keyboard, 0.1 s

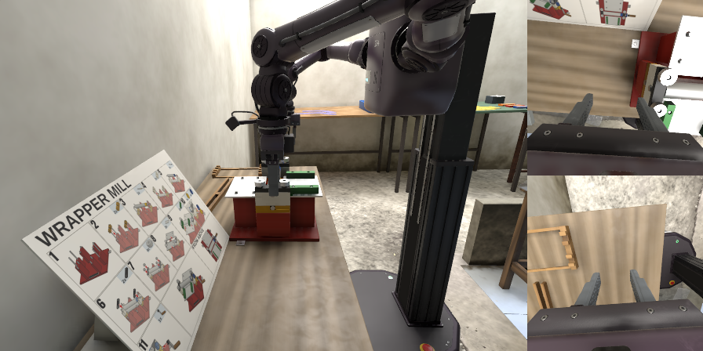R 90 288 1219, 0 100 0, 100 0 -7, 47. L 15 241 611, 0 100 0, 8 0 100, 70. Base. Camera 440, -1 34 94, 100 4 0

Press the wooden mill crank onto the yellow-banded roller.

L> f17 s13
